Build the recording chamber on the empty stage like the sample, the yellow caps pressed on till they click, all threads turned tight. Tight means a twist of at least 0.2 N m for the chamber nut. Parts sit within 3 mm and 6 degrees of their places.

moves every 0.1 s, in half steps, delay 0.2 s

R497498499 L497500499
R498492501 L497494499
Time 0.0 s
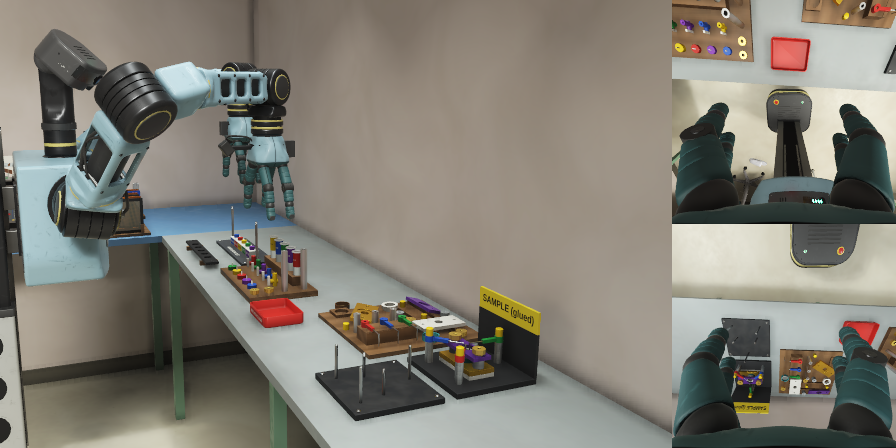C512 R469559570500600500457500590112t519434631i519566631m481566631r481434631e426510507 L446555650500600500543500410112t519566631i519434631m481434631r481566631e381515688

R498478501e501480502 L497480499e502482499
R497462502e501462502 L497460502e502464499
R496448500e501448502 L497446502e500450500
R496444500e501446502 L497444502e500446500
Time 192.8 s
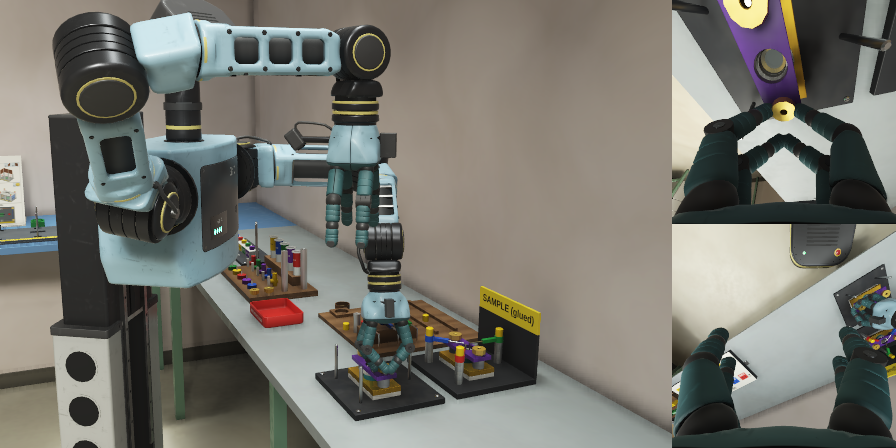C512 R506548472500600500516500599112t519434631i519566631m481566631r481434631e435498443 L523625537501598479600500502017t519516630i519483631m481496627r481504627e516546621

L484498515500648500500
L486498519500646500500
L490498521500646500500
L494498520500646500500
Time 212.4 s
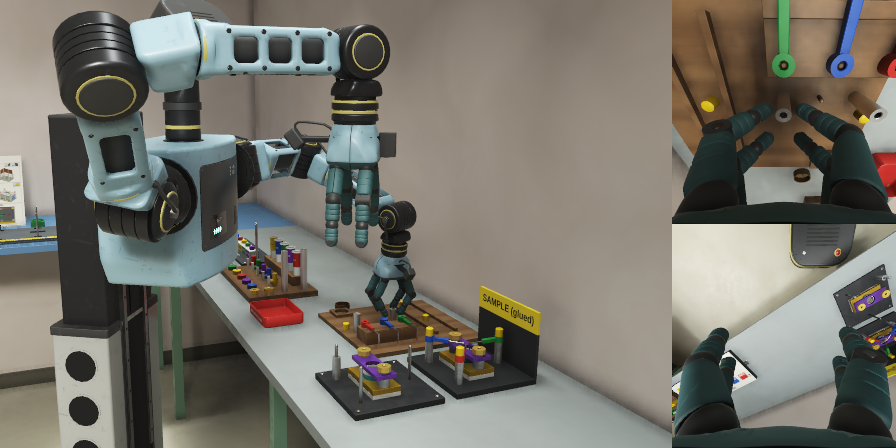C512 R506548472500600500516500599112t519434631i519566631m481566631r481434631e435498444 L532630636495599509408499462023t519520631i519480631m481480631r481519631e478546672

hold
Lt500495500i500505500r500495500
Lt500495500i500505500m500505500r500495500
Lt500495500i500506500m500505500r500495500
Lt500500499i500501500m500505500
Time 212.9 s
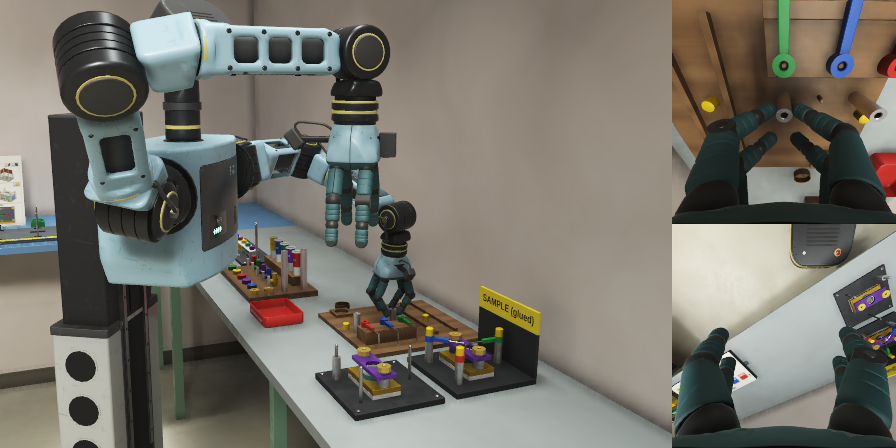C512 R506548472500600500516500599112t519434631i519566631m481566631r481434631e435498444 L532630636495599509408499462014t519515631i519485631m481485631r481515631e478546672

Lt500496498i500507497m500504498r500495498
Lt500492497i500513494m500509496r500491496
Lt500488495i500518491m500513493r500486492
Li500517492r500489494
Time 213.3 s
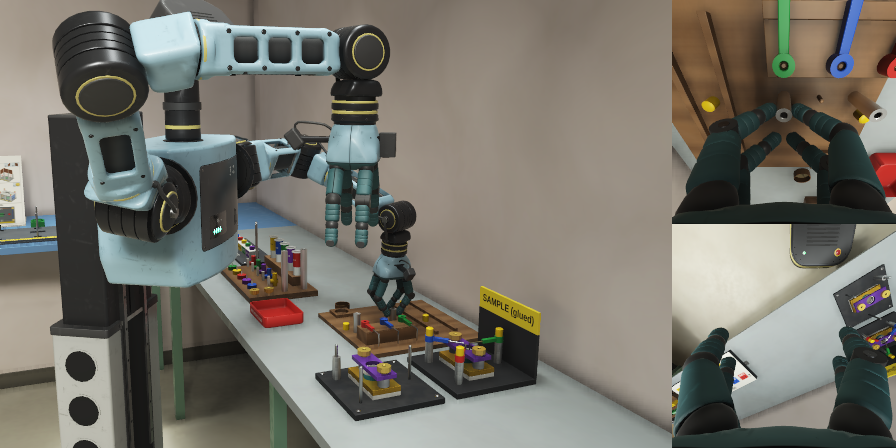C512 R506548472500600500516500599112t519434631i519566631m481566631r481434631e435498444 L532630636495599509408499462012t519514631i519486632m481490630r481510631e478546672

L498494501t500490496i500515494m500507497r500493497
L498488501t500494498i500510496m500502499r500498499
L499474498t500495499i500508497m500500501r500499500
L499458498i500509497r500499500
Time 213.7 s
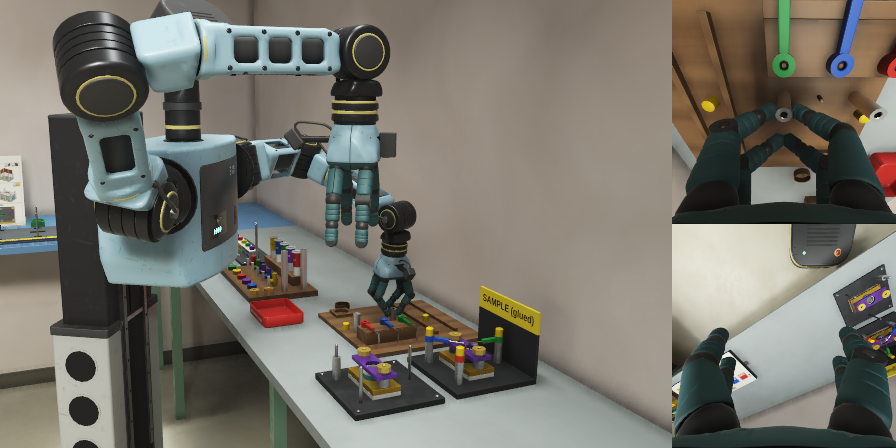C512 R506548472500600500516500599112t519434631i519566631m481566631r481434631e435498444 L532630636495599509408499462010t519513631i519486631m481494628r481506628e478546672

L495442484m500501500
L488430463
L481434429t500494498m500502499r500498499
L475452397t500493497i500512496m500504498r500496498
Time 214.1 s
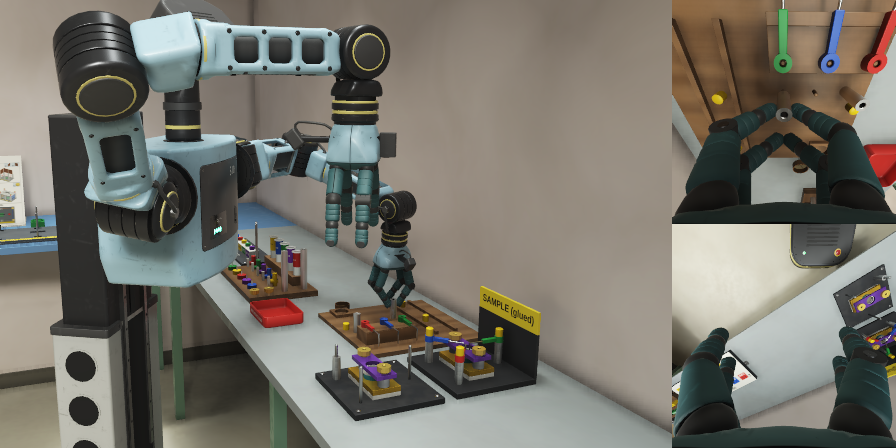C512 R506548472500600500516500599112t519434631i519566631m481566631r481434631e435498444 L532623635495599509408499462011t519513631i519486631m481493629r481507629e476545673

L470474376t500492497i500513495m500505498r500494498e566476462
L468486366t500491496i500515494m500507497r500493497
L465490363t500490496i500517493m500508496r500492496
L465490363t500489496i500518492m500509495r500491495
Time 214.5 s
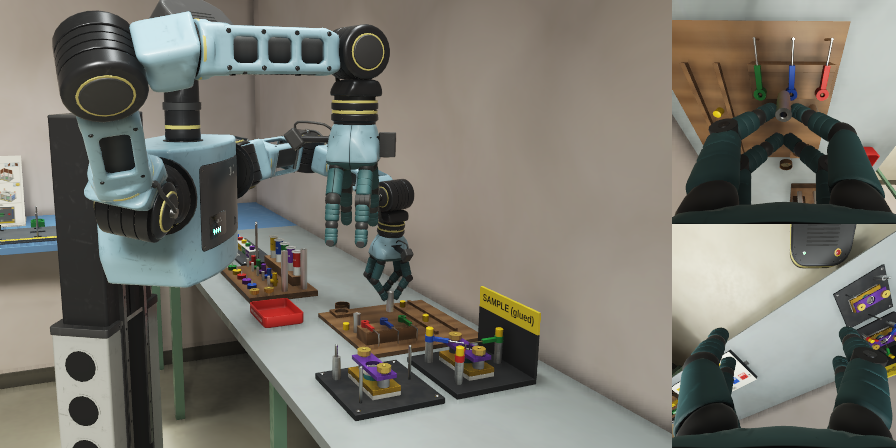C512 R506548472500600500516500599112t519434631i519566631m481566631r481434631e435498444 L529616618496599510407500462011t519513631i519486631m481493629r481506629e481543670

L464490362m500509495
L465492361e585480410
L465492361i500518492e582482398
L466492362e575484390
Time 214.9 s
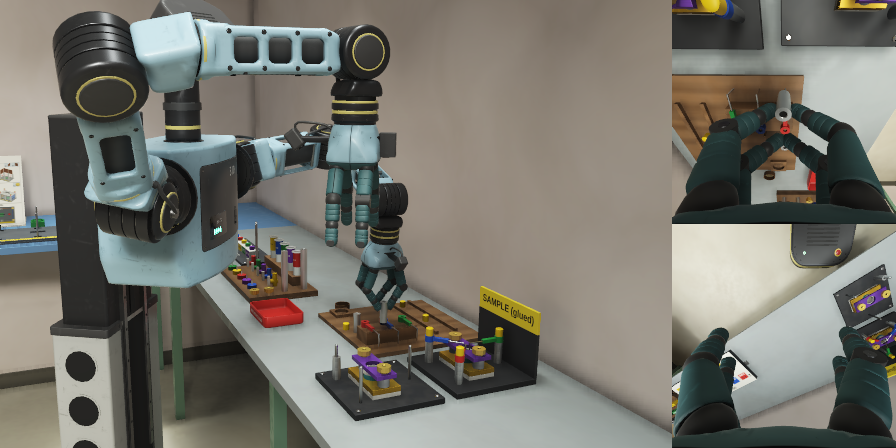C512 R506548472500600500516500599112t519434631i519566631m481566631r481434631e435498444 L523614596495599510407500462010t519512631i519486631m481494628r481505628e495539660

L465490361
L465492361
L465492361
L466492362
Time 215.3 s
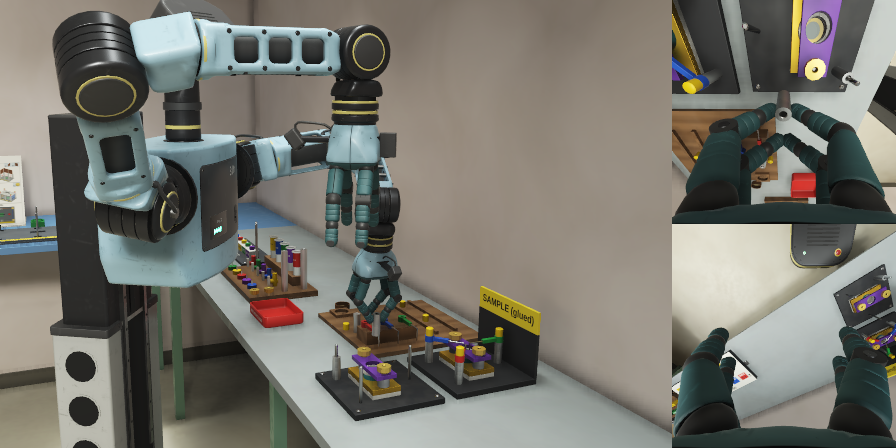C512 R506548472500600500516500599112t519434631i519566631m481566631r481434631e435498444 L518612572495599511407500462010t519512631i519486631m481494628r481505628e508536642

L468492369
L470492379
L474492400e507502403
L480494428e501500428
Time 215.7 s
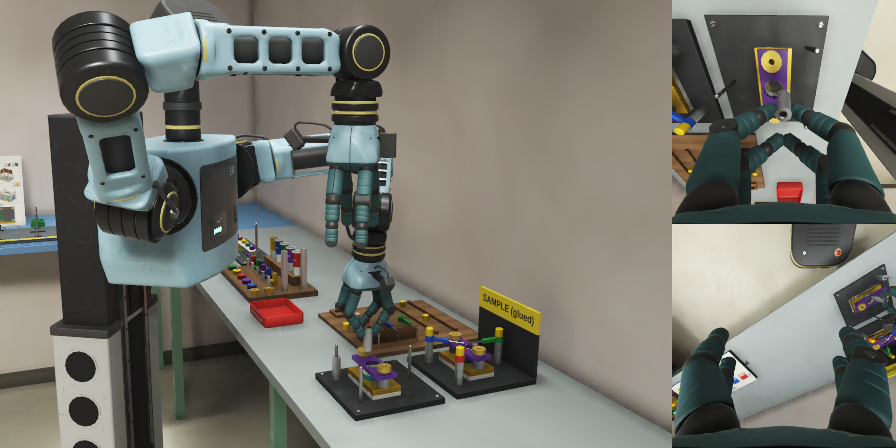C512 R506548472500600500516500599112t519434631i519566631m481566631r481434631e435498444 L513611550495599511408500462010t519512631i519486631m481494628r481505628e515537621

L487496454
hold
Lt500493497i500514494m500504498r500496498
Lt500496499i500509497m500501500r500500501
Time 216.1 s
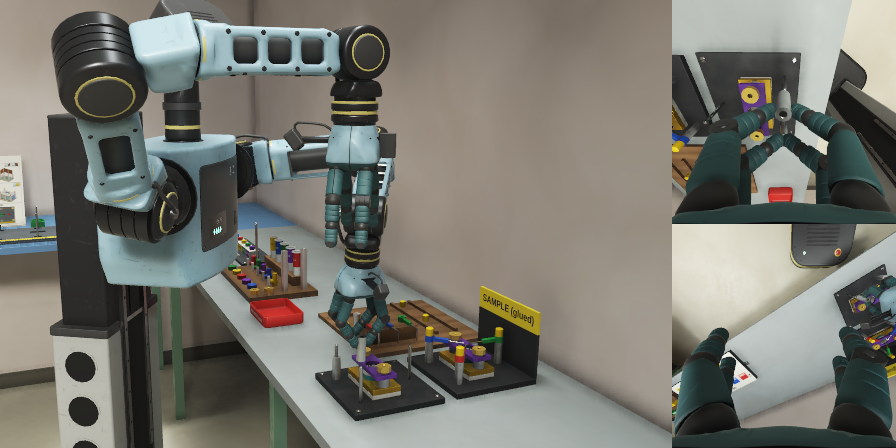C512 R506548471500600500516500599112t519434631i519566631m481566631r481434631e435498444 L510610538495599510408499462010t519512631i519486631m481494628r481505628e516537607

Lr500499500
Lm500501500r500499500
hold
hold
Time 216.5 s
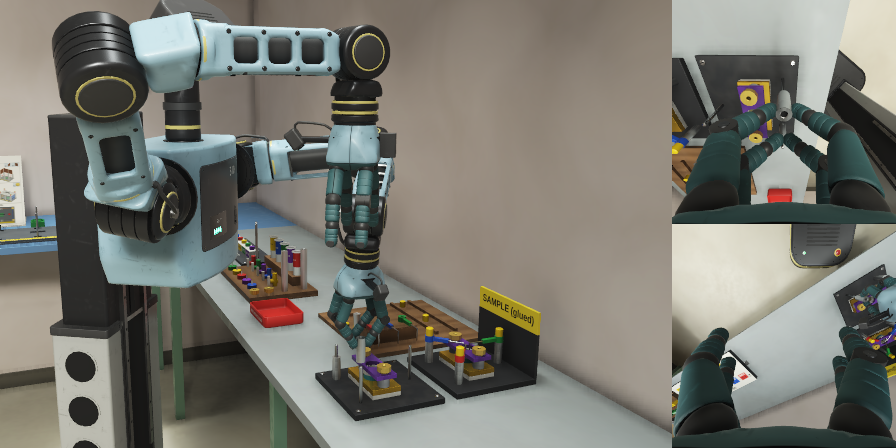C512 R506548472500600500516500599112t519434631i519566631m481566631r481434631e435498444 L510610537495599510408499462011t519513631i519486631m481493629r481507629e516537606

hold
L499500506
hold
hold
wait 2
